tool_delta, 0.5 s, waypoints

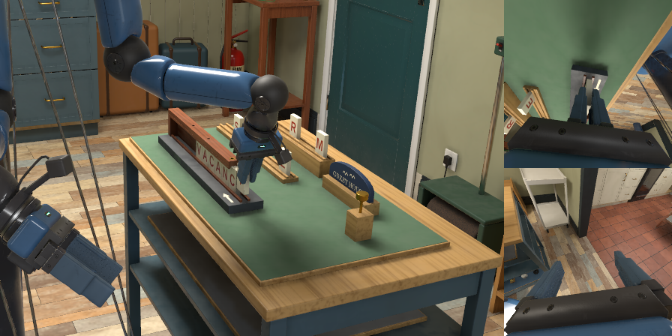R -164 497 818, 80 58 -11, 7 -28 -96, 94. L 15 621 1476, -16 92 35, -90 0 -43, 11. Base. Camera 720, 2 38 93, 100 -4 0

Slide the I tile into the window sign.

R500500501 L504499510500500500489 B500500500
